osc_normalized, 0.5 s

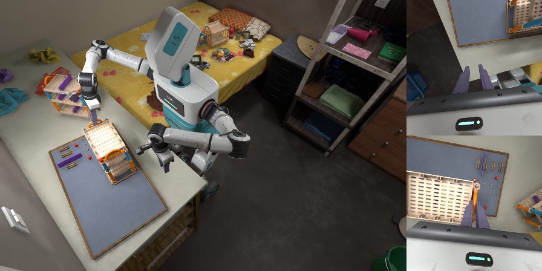R 471 -248 265, 21 -3 -98, -15 -99 0, 9. L 379 220 263, 0 0 -100, -15 -99 0, 27. Base. Camera 650 701 1218, -44 -41 -80, -70 71 3

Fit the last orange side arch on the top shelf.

[0.000, -0.002, 0.011, 0.000, 0.000, 0.000, 0.57, 0.000, 0.000, 0.000, 0.000, 0.000, 0.000, 0.57, 0.000, 0.000, 0.000]
